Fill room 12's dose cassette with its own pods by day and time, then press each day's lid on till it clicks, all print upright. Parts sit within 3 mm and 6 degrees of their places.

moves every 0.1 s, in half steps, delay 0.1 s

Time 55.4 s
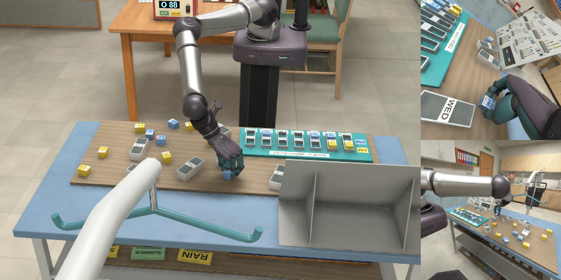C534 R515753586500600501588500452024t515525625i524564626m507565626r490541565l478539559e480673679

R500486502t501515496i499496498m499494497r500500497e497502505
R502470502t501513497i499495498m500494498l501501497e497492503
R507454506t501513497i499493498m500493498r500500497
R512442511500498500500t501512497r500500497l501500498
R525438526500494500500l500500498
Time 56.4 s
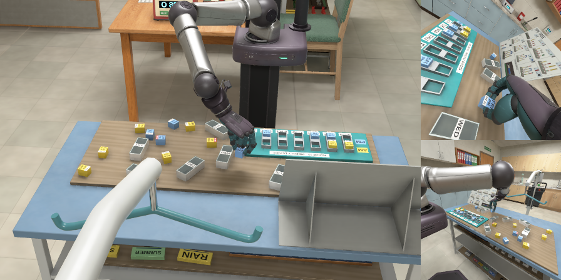C534 R526739598500600500592500460021t515528624i523564625m507564625r490541558l478541553e477662686

R601496609500476498500r500501499l500501498
R603498609500476498500
R605498610500476498500
R603500609500476500500r499501499
R598502604500478500500
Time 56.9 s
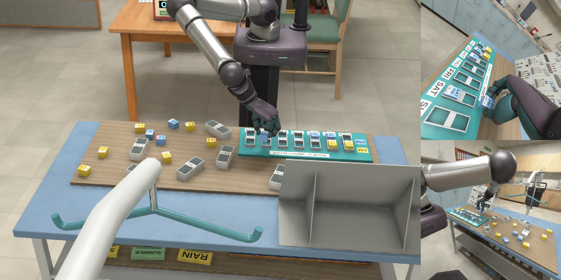C534 R547738620500600500597500476021t515528624i523564625m507564625r490542557l478542551e474655692

R587504595502480500500
R569510575502484500500e509490488
R549514554500488498500e507502487
R530518531500492498500e503512488
R513518517
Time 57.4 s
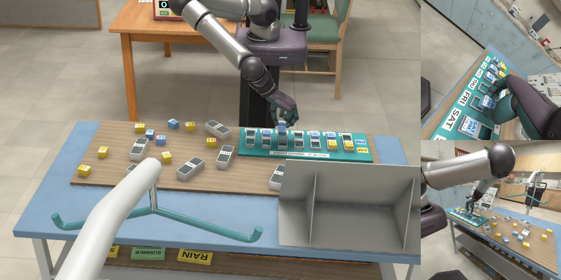C534 R563740637500600500599500489021t515528624i523564625m507564625r489543556l478542551e476650690

R505514507
R502510502
hold
hold
R500500502
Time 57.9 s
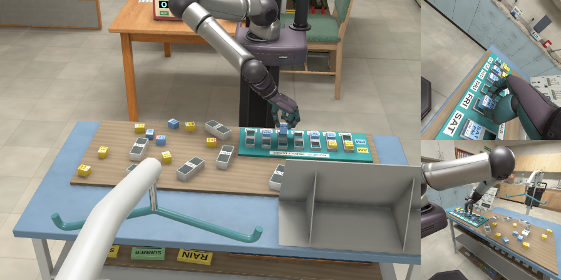C534 R564743638500600501599500490021t515528624i523564625m507564625r489543556l478542551e477652689

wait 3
R499508504498500500500
R497518505
R497526505
R499526504498500502500
R500526502
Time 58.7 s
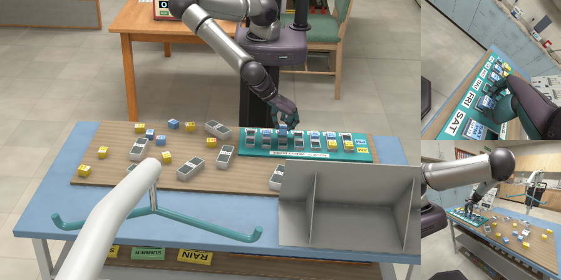C534 R563746638500600500599500490021t515528624i523564625m507564625r489543556l478542551e476654689

R502524502
R500518502
hold
hold
hold
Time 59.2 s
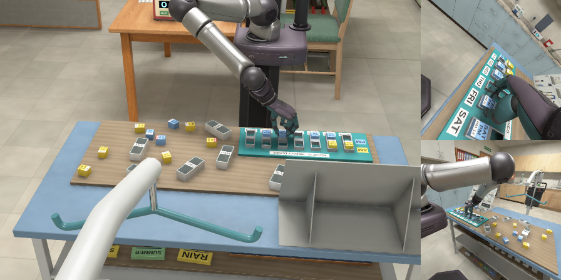C534 R563750638500600499599500490021t515528624i523564625m507564625r489543556l478542551e477655688

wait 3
R500500502
hold
hold
R500502500t501506499i500497500m500497499
Rt500501500i500499500m500499500
Rt500498500i500502500m500502500
R500496502t500496500i500504500m500504500
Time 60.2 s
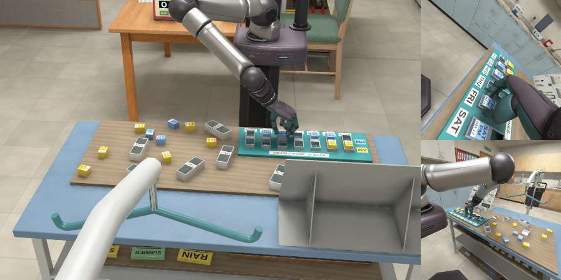C534 R563750638500600499599500490023t515527624i524565626m507565625r489543556l478542551e477656688

R500486502t500495500i500507500m500507500r500499502l500499501
R499474504t500498500i500503500m500504500
R495462503500502500500t500496500i500505500m500505500r500498506l501498505
R487454505500506500500r500499504l501499503
R467450509500516500500t500498500l501499506
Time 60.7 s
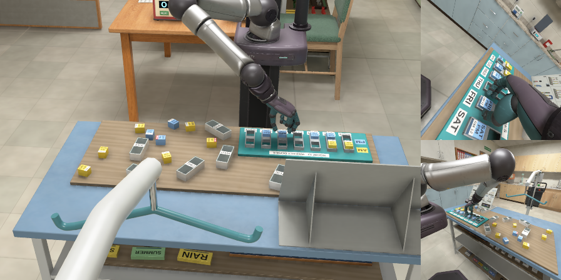C534 R563746638500600499599500489035t515521624i524572626m507572625r490541560l478540554e476653689

R444454514500526500500r500500502e475464574
R415468522500538500500l500499504
R390482526500550498500r500500502l500500502
R370492532500558498500r500500502
R361498534502562498500r500500502
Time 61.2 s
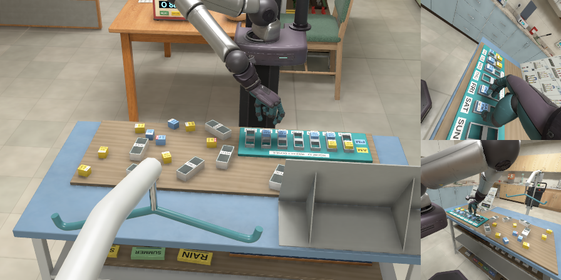C534 R547739642500600499594500466038t515520624i524573626m507573625r490541564l478539559e472646705

R357500535502564500500r500500502l501500500
R355502535502566500500
R354500537500566500500
R354502537500566500500e514478610
R354506537500564502500e518480594
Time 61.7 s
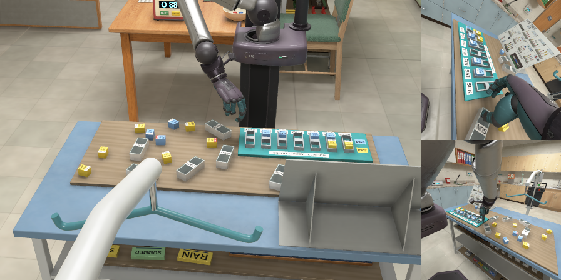C534 R517739649501600500568499427038t515520624i524573626m507573625r490541566l479539559e470639733

R357516535502564500500e518484574
R365520533502560500500e516486555
R377522530502556500500
R403522523500544502500
R429524517500532502500
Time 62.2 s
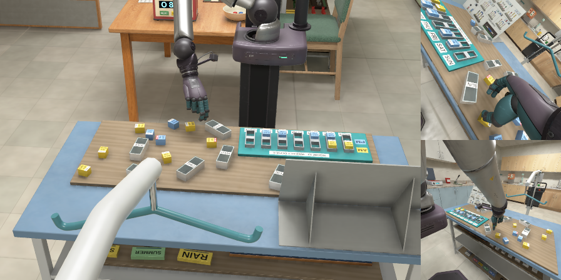C534 R488742656501600500530500405038t515520624i524573626m507573625r490541566l479539559e473636749

R460522512500518502500
R482520506
R496514501
R502510500
R502506500
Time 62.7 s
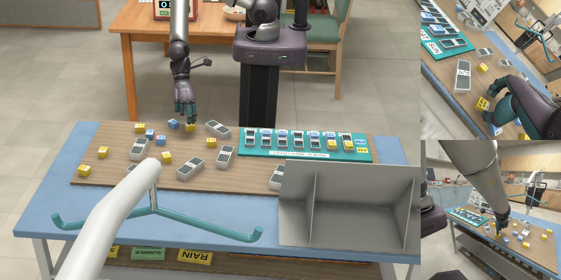C534 R481747657501600500519500402038t515520624i524573626m507573625r490541566l479539559e473636750

hold
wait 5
R504498499
hold
hold
hold
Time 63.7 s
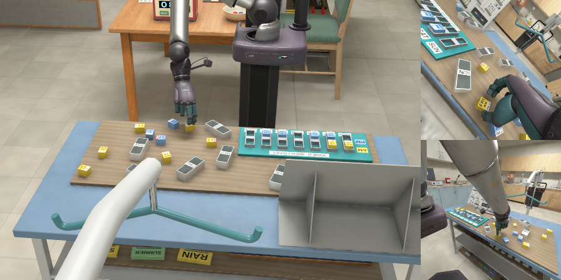C534 R481747657500600500519500402038t515520624i524573626m507573625r490541566l479539559e473636749

R502518500
R502534498t500505500i500494500m499495500
R502538498
R500528500t500505500i500494500m500495500
R500514500t500504500i500494500m500495500
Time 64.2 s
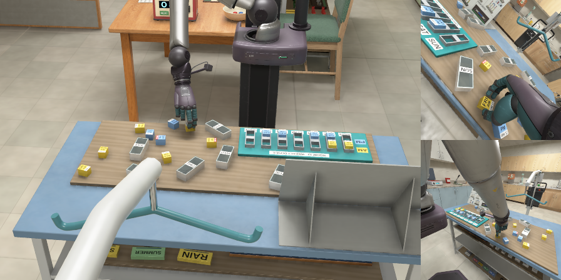C534 R481752657501600500519500402029t515524624i524568626m506569625r490541566l479539559e471639747

Rt500504500i500494500m500495500
Rt500504500i500494500m500495500
Rt500501500i500498500m500499500
Rt500506499i499496499m500498499
R502498502t501511497i499494498m500496498r500500497l500500497
R502488502t501514496i499492497m500494497
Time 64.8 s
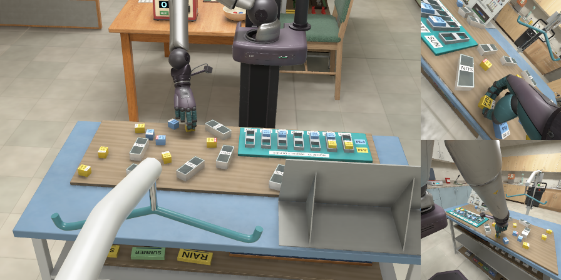C534 R481753657500600500519500402023t515527625i524564626m506565626r490541566l479539559e471640746

R502472500500502500500r500500497l501500497
R509454498500504500500t501514497i499491498m500493498r500500497l501501498
R515444495500510500500t502514496l501501498
R536438487500522500500r500500497l500500498
R556442480500534500500l500500498
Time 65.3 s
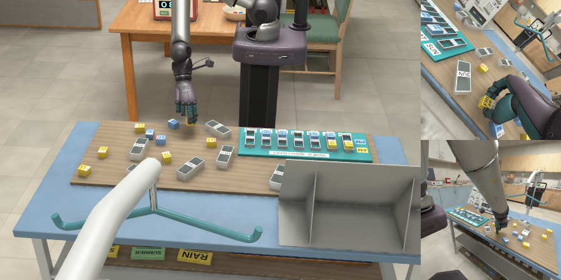C534 R483746656500600500516500401021t515527624i525563626m507564625r490541561l479540555e473634747

R576458472500546500500r500501497l500500498
R583474467500552500500e618376323
R584484465500558500500r500501498l500501498e625406325
R586490464500562502500e621436343
R590494465502564502500e615460362
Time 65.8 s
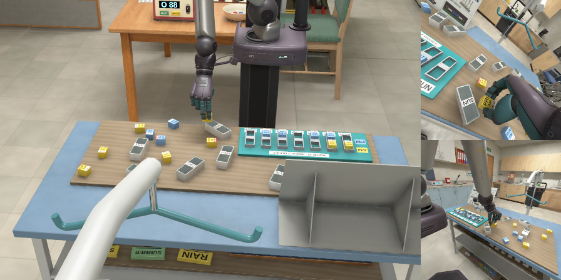C534 R499739650502600500482500402021t515527624i525563626m507564625r490541557l478541552e493609718

R596496466502566502500i498492497r500501499l500501499e614476374
R600498465502570502500e621486382
R605500462502572502500e625496391
R612500459502574502500e620506402
R618500459502576500500e597520413
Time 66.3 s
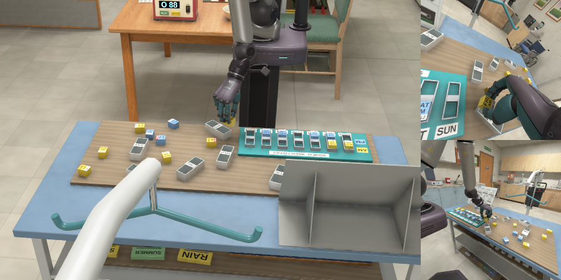C534 R519738641500600499437500422021t515527624i524563626m507564625r490542556l478542551e517603692

R624500458502580498500e578532417
R633502456502586498500e569548413
R637502455502590498500
R637504457502588498500
R623506462502580498500
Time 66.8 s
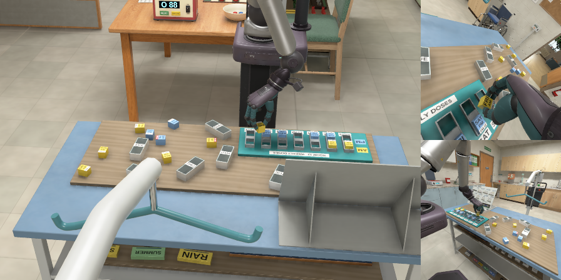C534 R545738631500600499404500472021t515527624i524563626m507564625r490542556l478542551e535610673

R599512471502564498500
R568518480502546498500
R537520490500526500500
R515518497
R502514500
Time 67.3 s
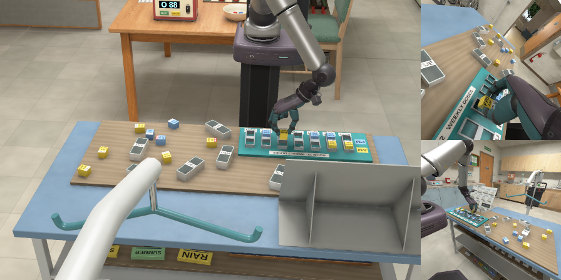C534 R562742625500600500400500509021t515527624i524563626m507564625r490542556l478542551e545622661

hold
R498504502500500498500
R498502502
hold
Rt503514497r500501499
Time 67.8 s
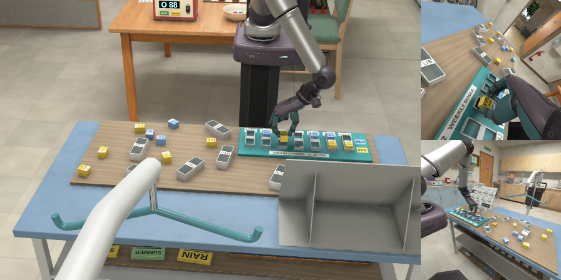C534 R562743625500600501401500510021t515527624i524563626m507564625r490542556l478542551e545624660

hold
R500498502
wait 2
R497498503
hold
R495498503
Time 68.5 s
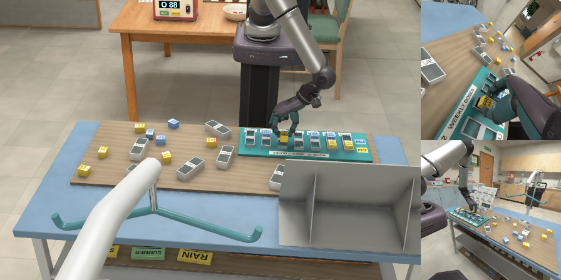C534 R562743625500600501401500510021t516527625i524563626m507563625r490543556l478542551e545624660

hold
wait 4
Rt501515496m499495498
hold
hold
R498506502498498500500
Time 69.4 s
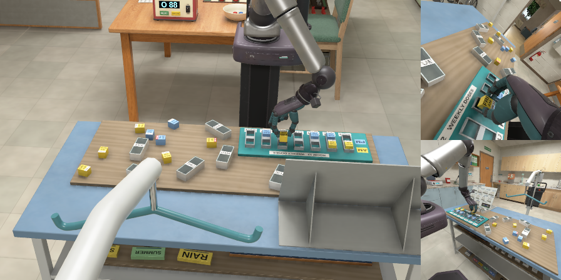C534 R562743625500600501401500510021t516527625i524563626m506563625r490543556l478542551e545624660

R498516502
R498522502
R498524502
R498526502
R498526502
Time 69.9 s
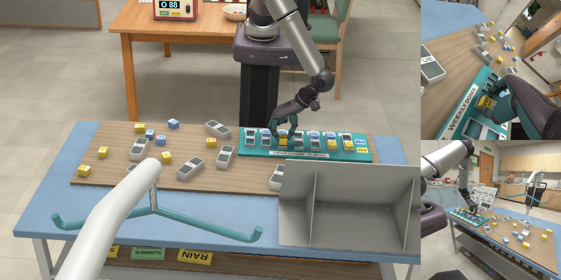C534 R562747625500600500400500509021t516527625i524563626m506563625r490543556l478542551e546626659

hold
R500508502
hold
hold
hold
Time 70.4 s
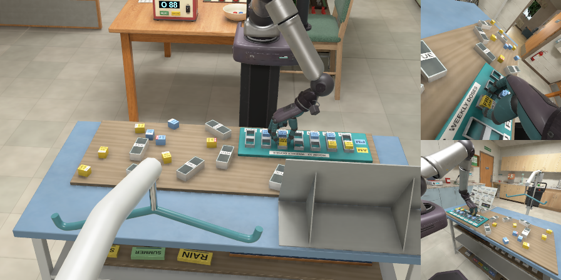C534 R562750625500600500400500509021t516527625i524563626m506563625r490543556l478542551e546628657

R498500502t500507498i500496499m500497499
Rt501500500i500499500m500499500
Rt500498500i500502500m500502500
R498496502t500496500i500504500m500504500
R500484502t500494500i500509500m500508500r500499502l500499501
R498472502t500499500i500504500m500503500
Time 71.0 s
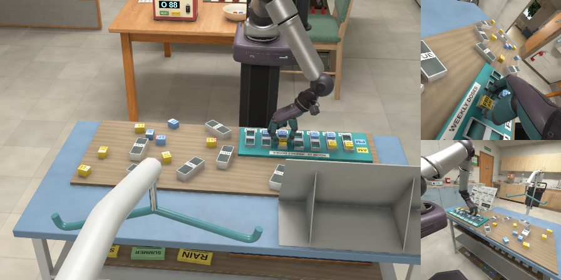C534 R561750625500600500400500509026t516524625i524565626m506565625r490543556l478542551e546628657

R494460501t500497500i500506500m500506500r500498506l501498505
R484454500498498500500r500499504l501499504
R462450496500496500500t499498500r500498504l501499506
R438454492500492500500r500498503
R409468486500490500500r500499503l500499503
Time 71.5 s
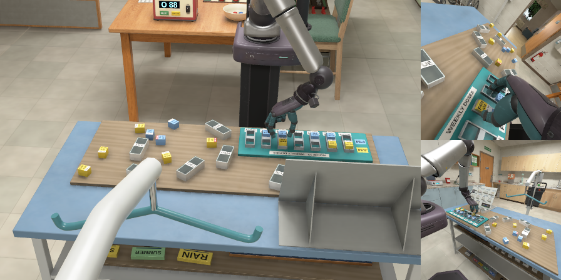C534 R559743625501600499400501508039t515520625i524573626m506573626r490541561l479540556e544623661

R383482484500486500500
R363492480500484500500t500501500r500500502l500500501
R351496479500482500500r500500502
R348498476500482500500
R345500478500482500500r500501501
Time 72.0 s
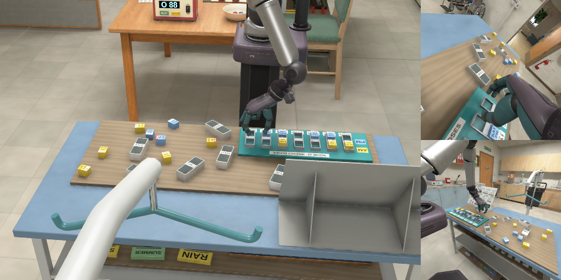C534 R536739621501600500400501498039t515520625i524574626m506574626r490539565l478539559e532617668

R348500476500482502500
R345498478498482502500
R348498476498482502500
R345500478498482500500
R346506476500482500500
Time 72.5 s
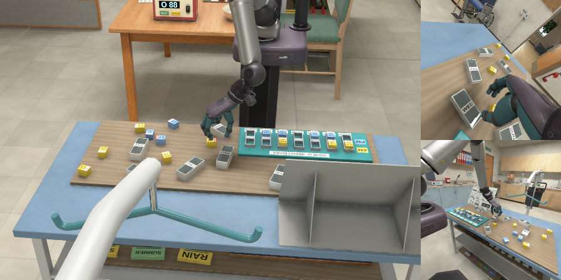C534 R504739615501600500401501485038t515520625i524574626m506574626r491540566l478539559e518616674

R348514476500482500500
R357520478500484502500
R371522481498486502500
R399522485498488502500
R426522490
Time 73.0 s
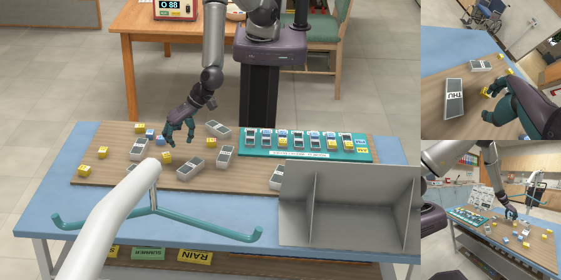C534 R473742610501600500404501473038t515520625i524574626m506574626r491540566l478539559e504623677

R458520495500494502500
R480518498
R496514499
R502510500
hold
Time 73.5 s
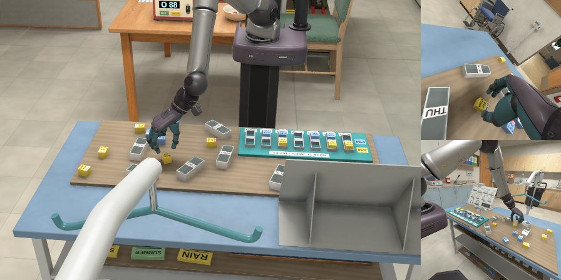C534 R463746608500600500405500469038t515520625i524574626m506574626r490540566l478539559e499628677

R502502502
hold
hold
R500518502
R500534502500502500500t500506500i500493500m500494500
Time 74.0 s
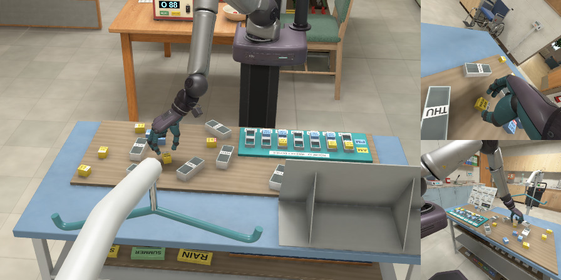C534 R463747608500600500405500469038t515520625i524574626m506574626r491540566l478539559e500628676

R502538502
R502528502t500506500i500493500m500494500
R502514502t500505500i499492500m500494500
Rt500505500i500493500m500494500
Rt500500499i500498499m500494499
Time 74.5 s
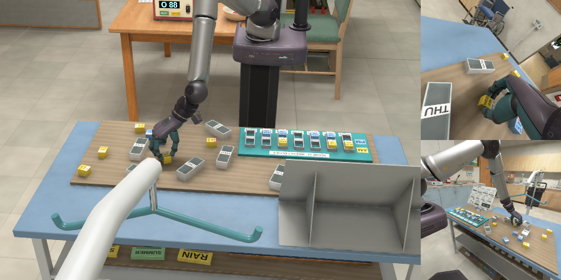C534 R463753608500600500405500470023t515527625i524565626m506566626r491540566l478539559e499632674

Rt500505499i499496499m500498499
Rt501511497i499494498m500497498r500500498l500500498
R502498502t501516496i499492498m500496498r500500497l501500497
R502486502m500495498
R502472502r500500497l501501497
R506454501r500500497
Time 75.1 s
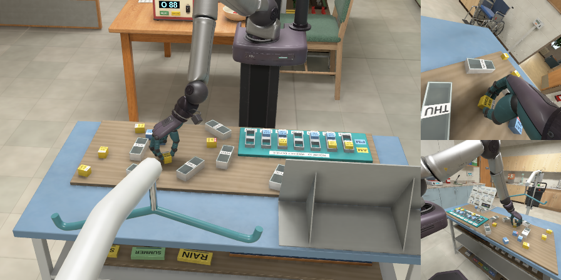C534 R463753608500600500405500470021t515528624i524563626m507565625r491540564l479539557e499632674

R516442504500502500500l500500498
R536436506500504500500t502514497r499500497l500500498
R560438507500506500500
R594454511500508500500r500501497l500501498
R620472515500510500500
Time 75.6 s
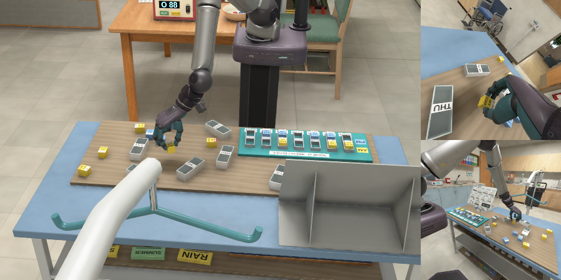C534 R468742609500600500404500472021t515528625i524563626m507565625r490540559l479540554e502624678

R640486517500512500500
R650494517500514498500i498492497r499501498l500501499
R654496518500514498500
R656498519500514500500
R656498519500514500500t503514496i499492498r500502499l500500499
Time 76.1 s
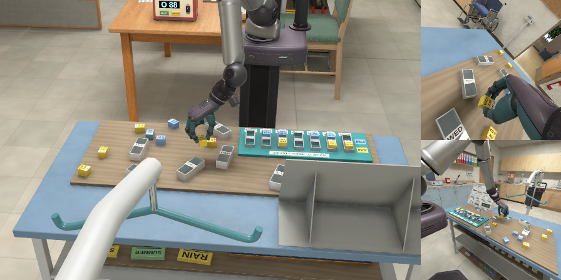C534 R496738612501600500402500480021t515528625i524563626m507565625r490541557l478542552e515617675

R658500519502514500500
R656498519502514500500
R658498519500514498500
R656498519500514500500
R656500519500514500500
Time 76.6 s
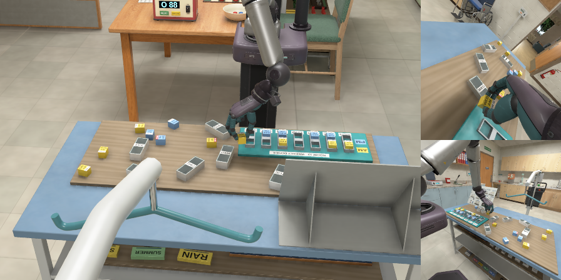C534 R529738615500600500400500490021t516528624i524564626m507565625r490543556l478542551e529617668

R656500519500514500500
R655498521500514498500
R656498519500514498500
R652498518500514498500
R644500518502514500500
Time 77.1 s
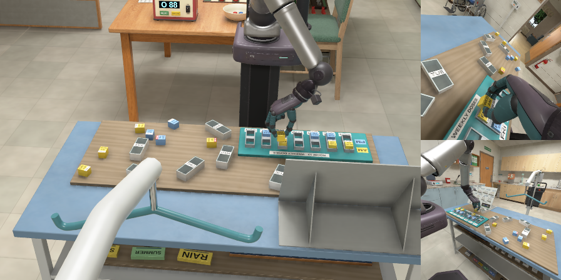C534 R562738619500600499400500501021t516528624i524564626m507565625r490543556l478542551e545622662

R629504517500512500500
R603510515500510500500
R573516512500508498500
R541518507
R518518504t501513497
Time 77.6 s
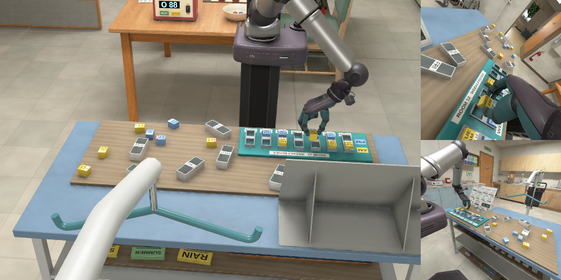C534 R587740622500600500400500509021t516528624i524564626m507565625r490543556l478542551e560630657

R506514501
R500510502
hold
hold
hold
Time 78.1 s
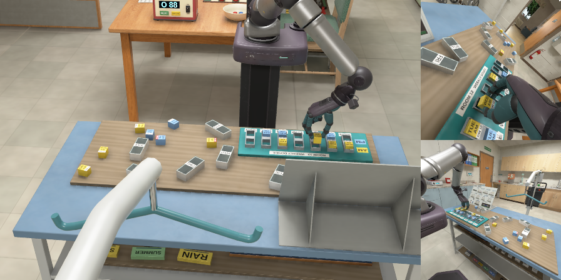C534 R590743622501600500401501510021t515528625i524564626m507564625r490543556l478542551e561632656

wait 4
R498498502
hold
hold
R497510503500502500500
R497518505500504500500
R497526505
R497526505
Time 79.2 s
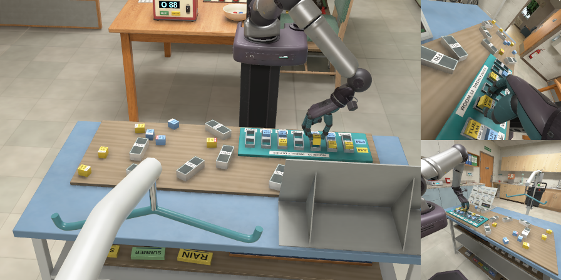C534 R590745622501600500401501512021t515528625i524564626m507564625r490543556l478542551e562633655

R497526503
R498524502
R500518502
hold
hold
